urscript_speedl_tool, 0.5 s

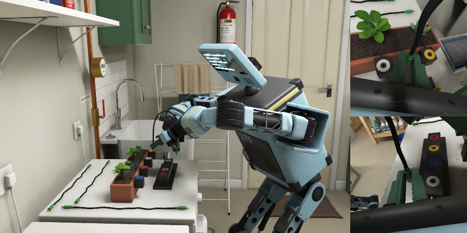R -6 497 1520, 16 36 -92, -99 0 -17, 11. L -108 461 1466, -70 57 42, 52 1 85, 11. Base. Camera 1447, 0 22 98, 100 2 0

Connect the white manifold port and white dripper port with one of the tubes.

speedl(in_tool([-0.020, 0.083, 0.026, -0.01, 0.09, 0.02]), a=5) # right
rq_move(255) # right
speedl(in_tool([-0.023, -0.086, 0.006, -0.01, -0.02, -0.04]), a=5) # left
rq_move(254) # left
set_base([0.000, 0.000, 0.000])
